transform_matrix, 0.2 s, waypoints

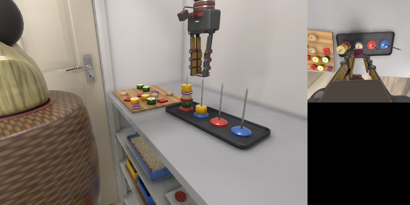R 524 -222 180, 1 0 -100, -25 -97 0, 30. Camera -20 -510 279, 69 65 -33, 68 -74 -3
matrix: 0.969 -0.247 0.007 0.524 -0.247 -0.969 -0.002 -0.222 0.007 0.000 -1.000 0.180; gripper: 0.030

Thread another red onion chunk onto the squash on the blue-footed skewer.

matrix: 0.969 -0.247 0.007 0.523 -0.247 -0.969 -0.003 -0.222 0.008 0.001 -1.000 0.164; gripper: 0.026
